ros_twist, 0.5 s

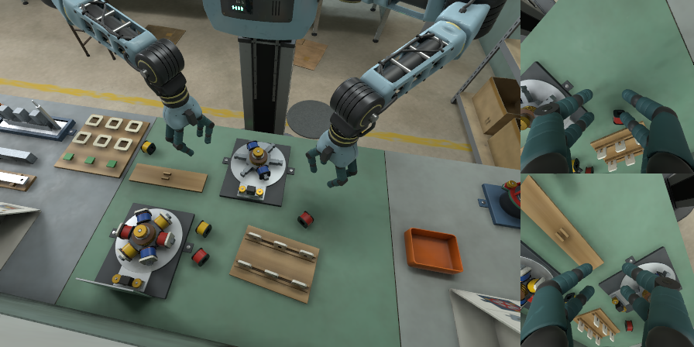R 454 -99 123, 6 11 -99, -82 58 1, 38, tips 18 -27 131, 19 27 131, -19 27 131, -19 -27 131. L 477 248 116, -1 0 -100, 62 78 0, 38, tips 19 27 131, 19 -27 131, -19 -27 131, -19 27 131. Base. Camera 839 146 647, -52 -9 -85, -19 98 0

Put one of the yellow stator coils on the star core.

right_twist: {linear: {x: -0.030, y: -0.239, z: -0.085}, angular: {x: -0.15, y: 0.05, z: 0.52}}
right_gripper: {position: 0.039}
right_thumb: {thumb_x: 0.000, thumb_y: 0.000, thumb_z: 0.000}
right_index: {index_x: 0.000, index_y: 0.000, index_z: 0.000}
right_middle: {middle_x: 0.000, middle_y: 0.000, middle_z: 0.000}
right_ring: {ring_x: 0.000, ring_y: 0.000, ring_z: 0.000}
left_twist: {linear: {x: 0.002, y: 0.000, z: 0.001}, angular: {x: 0.00, y: 0.00, z: 0.00}}
left_gripper: {position: 0.039}
left_thumb: {thumb_x: 0.000, thumb_y: 0.000, thumb_z: 0.000}
left_index: {index_x: 0.000, index_y: 0.000, index_z: 0.000}
left_middle: {middle_x: 0.000, middle_y: 0.000, middle_z: 0.000}
left_ring: {ring_x: 0.000, ring_y: 0.000, ring_z: 0.000}
cmd_vel: {linear: {x: 0.000, y: 0.000}, angular: {z: 0.000}}
